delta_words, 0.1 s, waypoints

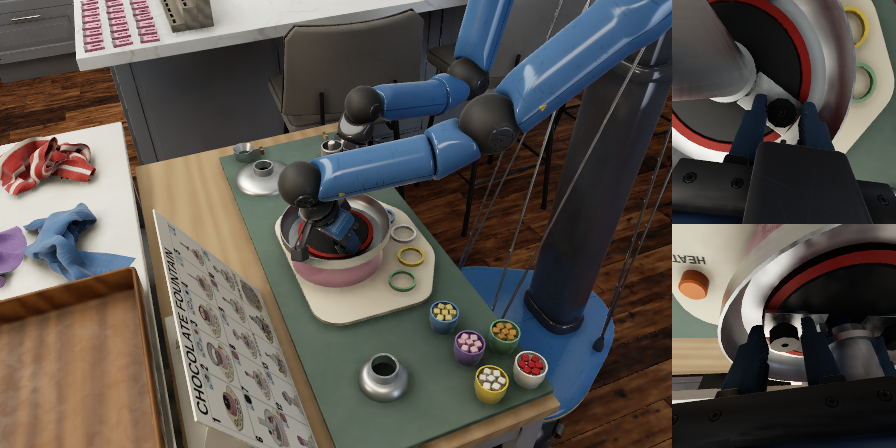R -42 720 918, -36 89 -29, 62 0 -78, 33. L -5 721 802, 31 88 35, 75 0 -66, 33. Base. Camera 835, -2 64 76, 100 3 0

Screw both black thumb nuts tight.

R right 0 ccw 10 L ccw 10 close 1 B500500500
